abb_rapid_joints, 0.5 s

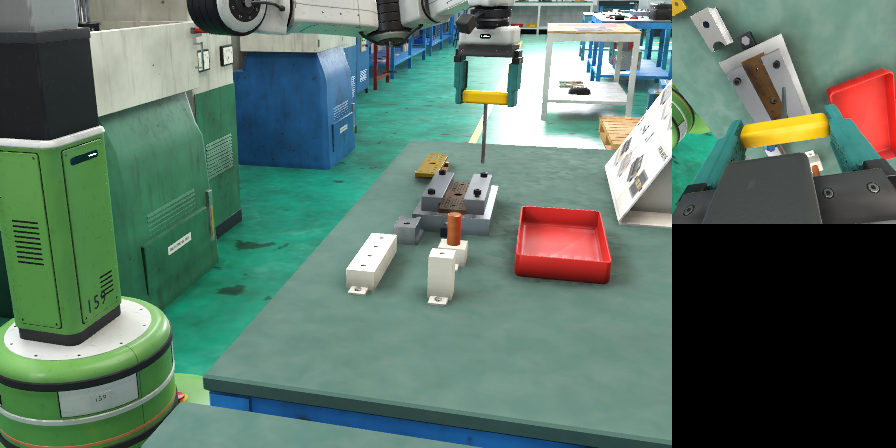R joints -58 82 73 98 -85 -108 -118, 788 75 208, 0 0 -100, 98 -18 0, 83. Torso joints 393. Base. Camera 911 -1238 398, -28 91 -31, 96 29 -1
MoveAbsJ [-57.6,82.2,72.8,98.1,-84.5,-107.7,-117.9], vmax, fine, tool0;
g_MoveTo 82.9;
Set_torso [392.9];
Set_base [0.0,0.0,0.0];

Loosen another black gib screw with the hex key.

MoveAbsJ [-61.9,81.6,75.6,97.2,-83.4,-105.1,-77.5], vmax, fine, tool0;
g_MoveTo 73.5;
